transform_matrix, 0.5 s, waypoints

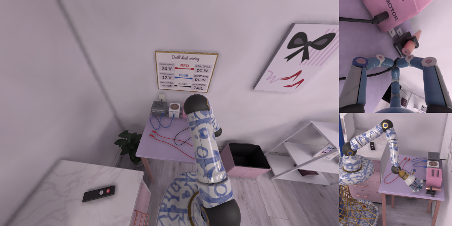R 628 -109 35, 79 -7 -61, 24 -88 41, 10, tips 0 -13 132, 10 5 131, -11 7 132. Base. Head 4 46. Camera 21 156 743, 70 4 -72, 6 -100 0
matrix: 0.565 0.236 0.790 0.628 0.467 -0.881 -0.071 -0.109 0.680 0.409 -0.609 0.035; gripper: 0.010; thumb: 0.000 -0.013 0.132; index: 0.010 0.005 0.131; middle: -0.011 0.007 0.132
base: 0.000 0.000 0.000
head: 0.062 0.799

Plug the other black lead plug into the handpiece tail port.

matrix: 0.561 0.233 0.795 0.636 0.461 -0.885 -0.066 -0.108 0.688 0.403 -0.604 0.039; gripper: 0.000; thumb: 0.000 -0.008 0.128; index: 0.011 0.005 0.132; middle: -0.005 0.000 0.126
